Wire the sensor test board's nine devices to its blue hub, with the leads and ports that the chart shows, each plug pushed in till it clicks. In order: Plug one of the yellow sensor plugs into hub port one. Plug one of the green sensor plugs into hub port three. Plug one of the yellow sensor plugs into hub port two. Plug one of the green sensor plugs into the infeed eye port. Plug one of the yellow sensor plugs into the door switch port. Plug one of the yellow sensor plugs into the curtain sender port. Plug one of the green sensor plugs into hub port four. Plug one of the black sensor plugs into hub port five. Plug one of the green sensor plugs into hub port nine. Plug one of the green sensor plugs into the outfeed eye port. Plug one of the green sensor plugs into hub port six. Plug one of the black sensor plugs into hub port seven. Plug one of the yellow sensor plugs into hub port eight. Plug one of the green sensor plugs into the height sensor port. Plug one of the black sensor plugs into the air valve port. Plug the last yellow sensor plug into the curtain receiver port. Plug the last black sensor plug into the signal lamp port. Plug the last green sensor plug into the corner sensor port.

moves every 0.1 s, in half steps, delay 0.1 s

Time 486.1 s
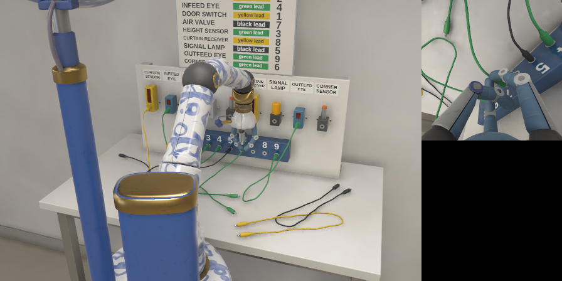C524 R527659597501600507520493598012t500528599i507501641m492499641e495574520

hold
hold
hold
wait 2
R495504503
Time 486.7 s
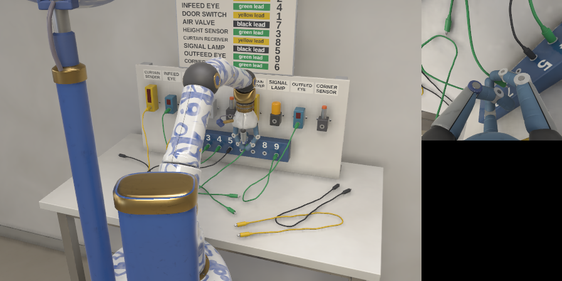C524 R528659597502600507520493598012t500528599i507501641m492499641e495574520

R488512508
R481520513500498500500
R479522516
R478524518
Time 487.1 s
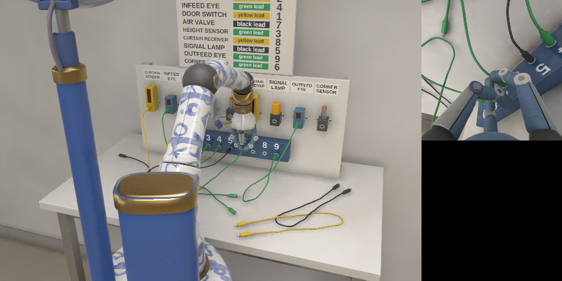C524 R526661598502600507520493598012t500528599i507501641m492499641e494575521

R479522516
R482518511
R488512508
R497508507
